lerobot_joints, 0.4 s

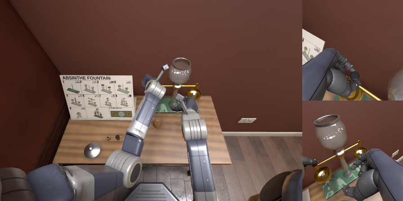R joints 51 -17 -61 117 -27 -53 72, 480 -120 293, 54 45 -71, 64 -77 0, 26, tips 15 18 124, 15 76 125, 6 43 74, -10 40 66, -22 39 60. L joints -45 37 27 61 -46 -50 96, 659 -28 251, 50 -44 -74, -65 -76 2, 8, tips 15 -30 124, 15 -62 125, 6 -45 63, -10 -43 56, -22 -42 51. Torso joints 803. Base. Head 0 54. Camera 107 -1 835, 59 0 -81, 0 -100 0
{"right_j1.pos": 51.1, "right_j2.pos": -17.0, "right_j3.pos": -61.0, "right_j4.pos": 117.0, "right_j5.pos": -26.8, "right_j6.pos": -53.5, "right_j7.pos": 71.8, "right_grip.pos": 27, "right_thumb_x.pos": 14.9, "right_thumb_y.pos": 18.3, "right_thumb_z.pos": 124.2, "right_index_x.pos": 15.2, "right_index_y.pos": 75.5, "right_index_z.pos": 125.3, "right_middle_x.pos": 6.0, "right_middle_y.pos": 43.2, "right_middle_z.pos": 74.1, "right_ring_x.pos": -9.9, "right_ring_y.pos": 40.2, "right_ring_z.pos": 66.3, "right_little_x.pos": -21.6, "right_little_y.pos": 39.3, "right_little_z.pos": 59.6, "left_j1.pos": -44.8, "left_j2.pos": 37.0, "left_j3.pos": 27.2, "left_j4.pos": 61.3, "left_j5.pos": -46.2, "left_j6.pos": -49.8, "left_j7.pos": 96.0, "left_grip.pos": 8, "left_thumb_x.pos": 15.1, "left_thumb_y.pos": -30.3, "left_thumb_z.pos": 123.6, "left_index_x.pos": 15.4, "left_index_y.pos": -61.9, "left_index_z.pos": 125.3, "left_middle_x.pos": 6.4, "left_middle_y.pos": -44.8, "left_middle_z.pos": 63.0, "left_ring_x.pos": -10.4, "left_ring_y.pos": -42.8, "left_ring_z.pos": 55.6, "left_little_x.pos": -22.0, "left_little_y.pos": -41.6, "left_little_z.pos": 50.7, "t1.pos": 803.0, "forward.pos": 0.0, "left.pos": 0.0, "turn_left.pos": 0.0, "pan.pos": 0.1, "tilt.pos": 53.9}

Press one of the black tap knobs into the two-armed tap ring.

{"right_j1.pos": 51.1, "right_j2.pos": -17.0, "right_j3.pos": -61.0, "right_j4.pos": 117.0, "right_j5.pos": -26.8, "right_j6.pos": -53.5, "right_j7.pos": 71.8, "right_grip.pos": 27, "right_thumb_x.pos": 15.0, "right_thumb_y.pos": 18.1, "right_thumb_z.pos": 124.2, "right_index_x.pos": 15.1, "right_index_y.pos": 74.8, "right_index_z.pos": 125.3, "right_middle_x.pos": 6.4, "right_middle_y.pos": 43.2, "right_middle_z.pos": 74.3, "right_ring_x.pos": -10.0, "right_ring_y.pos": 40.3, "right_ring_z.pos": 66.6, "right_little_x.pos": -20.7, "right_little_y.pos": 38.7, "right_little_z.pos": 58.8, "left_j1.pos": -44.6, "left_j2.pos": 36.6, "left_j3.pos": 27.1, "left_j4.pos": 60.1, "left_j5.pos": -46.8, "left_j6.pos": -48.5, "left_j7.pos": 97.4, "left_grip.pos": 0, "left_thumb_x.pos": 19.7, "left_thumb_y.pos": -61.3, "left_thumb_z.pos": 110.4, "left_index_x.pos": 21.2, "left_index_y.pos": -30.4, "left_index_z.pos": 110.2, "left_middle_x.pos": 6.4, "left_middle_y.pos": -44.9, "left_middle_z.pos": 63.0, "left_ring_x.pos": -10.6, "left_ring_y.pos": -43.1, "left_ring_z.pos": 55.3, "left_little_x.pos": -21.3, "left_little_y.pos": -40.8, "left_little_z.pos": 51.4, "t1.pos": 803.0, "forward.pos": 0.0, "left.pos": -0.1, "turn_left.pos": 0.0, "pan.pos": 0.3, "tilt.pos": 53.9}
